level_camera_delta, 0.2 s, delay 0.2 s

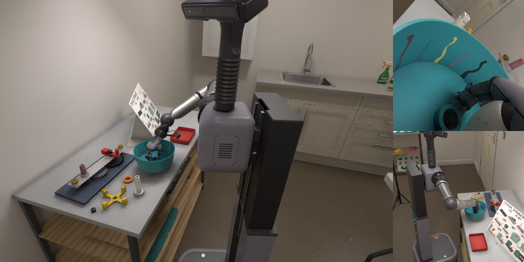R -188 636 883, 0 100 0, -69 -1 -73, 29, tips 13 18 104, 20 60 105, 5 58 105, -9 36 47. Base. Camera 688, 2 47 88, 100 -3 0

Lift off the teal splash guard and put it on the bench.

R501519500500500500505t500497500i500503500m500503500r500500500 B500500500
